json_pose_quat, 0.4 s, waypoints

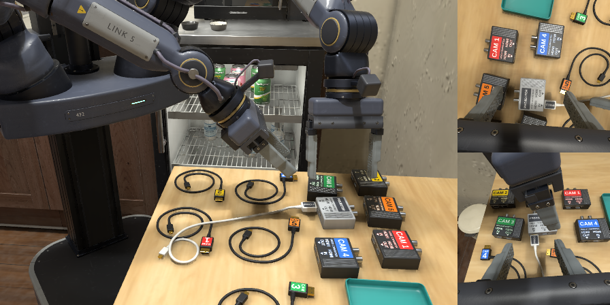R 607 136 849, 40 57 -72, 82 -57 1, 60. L 686 194 844, 23 -16 -96, -57 -82 0, 90. Camera 1077 -321 1189, -73 52 -45, 58 81 0
{"right": {"position": [0.607, 0.136, 0.849], "rotation": [0.172, -0.819, -0.433, -0.334], "gripper": 0.060}, "left": {"position": [0.686, 0.194, 0.844], "rotation": [0.043, 0.945, -0.294, 0.136], "gripper": 0.090}}

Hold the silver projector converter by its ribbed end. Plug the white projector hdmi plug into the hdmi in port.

{"right": {"position": [0.600, 0.127, 0.866], "rotation": [0.173, -0.819, -0.434, -0.332]}, "left": {"position": [0.682, 0.196, 0.862], "rotation": [0.044, 0.945, -0.294, 0.134]}}
